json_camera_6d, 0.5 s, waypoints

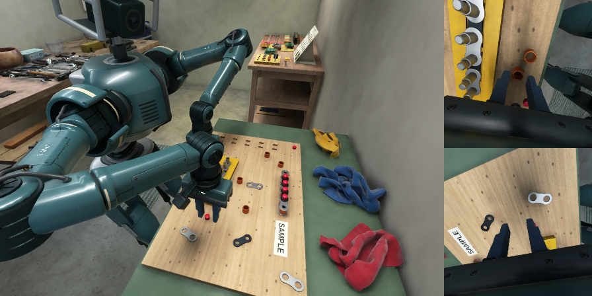R -35 171 579, 0 80 60, -94 -21 28, 30. L -67 53 841, -1 81 59, -94 -21 28, 30. Base. Camera 1444, 1 -81 -59
{"right": {"position": [-0.035, 0.171, 0.579], "rotation": [-0.352, 0.558, -0.752, -0.936, -0.210, 0.282], "gripper": 0.030}, "left": {"position": [-0.067, 0.053, 0.841], "rotation": [-0.347, 0.554, -0.757, -0.938, -0.210, 0.276], "gripper": 0.030}, "base": [0.000, 0.000, 0.000]}

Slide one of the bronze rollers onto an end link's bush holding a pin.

{"right": {"position": [-0.035, 0.171, 0.579], "rotation": [-0.352, 0.558, -0.752, -0.936, -0.210, 0.282], "gripper": 0.030}, "left": {"position": [-0.067, 0.075, 0.856], "rotation": [-0.347, 0.554, -0.757, -0.938, -0.210, 0.276], "gripper": 0.030}, "base": [0.000, 0.000, 0.000]}
